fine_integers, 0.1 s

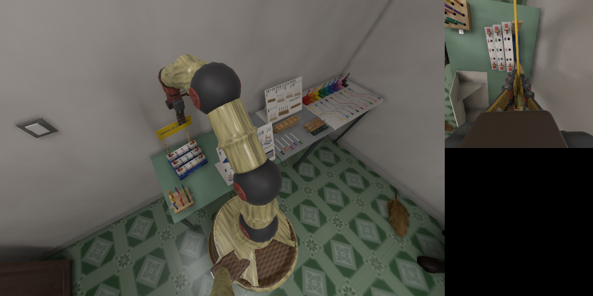R 688 -15 343, 8 0 -100, 100 5 8, 2. Camera 38 151 969, 46 -33 -82, -58 -82 0
68798,-1500,34289,21253,22375,809,228

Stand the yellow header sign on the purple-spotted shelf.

69488,7,33478,21231,22440,831,0
